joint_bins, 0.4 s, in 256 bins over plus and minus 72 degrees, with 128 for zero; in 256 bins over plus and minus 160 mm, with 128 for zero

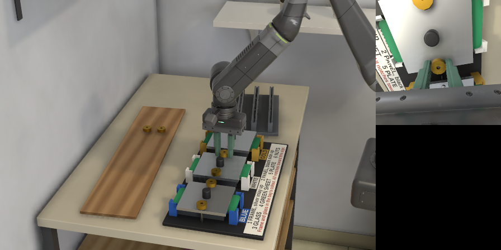R joints -21 45 93 0 42 110, 526 107 66, 0 0 -100, 100 2 0, 25. Torso joints 469. Base. Camera 17 1526 948, 35 -81 -47, -92 -39 -2

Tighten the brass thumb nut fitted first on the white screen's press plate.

128 128 128 128 128 126 93 128 128 128 128
